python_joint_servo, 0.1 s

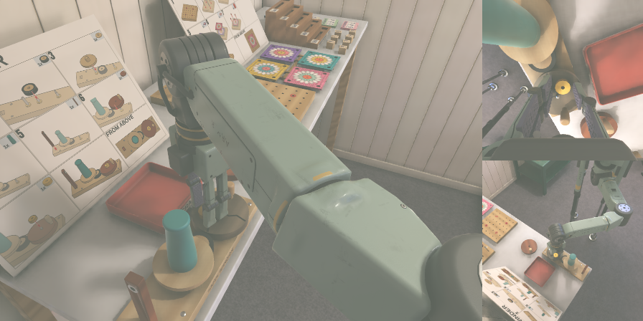R joints -28 100 86 86 80 95 74, 772 -153 66, 0 0 -100, 73 -68 0, 36. Torso joints 572. Camera 693 228 485, 4 -76 -64, -100 -6 1
arm.servo_j([-0.487, 1.754, 1.507, 1.496, 1.396, 1.649, 1.298])
arm.gripper.move(0.036)
torso.move(0.572)

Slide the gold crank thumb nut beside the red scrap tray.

arm.servo_j([-0.486, 1.745, 1.513, 1.495, 1.400, 1.644, 1.298])
arm.gripper.move(0.016)
